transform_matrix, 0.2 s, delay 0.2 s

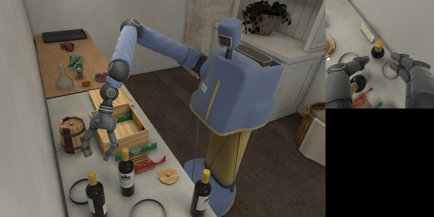R 923 259 348, 39 40 -83, 76 -65 4, 56, tips 0 -40 176, 15 38 178, -15 39 178. Base. Camera 1026 991 1101, -39 -71 -59, -89 45 5
matrix: 0.519 0.762 0.386 0.923 0.648 -0.646 0.404 0.259 0.557 0.041 -0.829 0.348; gripper: 0.056; thumb: 0.000 -0.040 0.176; index: 0.015 0.038 0.178; middle: -0.015 0.039 0.178
base: 0.000 0.000 0.000

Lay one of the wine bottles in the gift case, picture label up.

matrix: 0.479 0.794 0.374 0.936 0.665 -0.607 0.436 0.278 0.574 0.040 -0.818 0.341
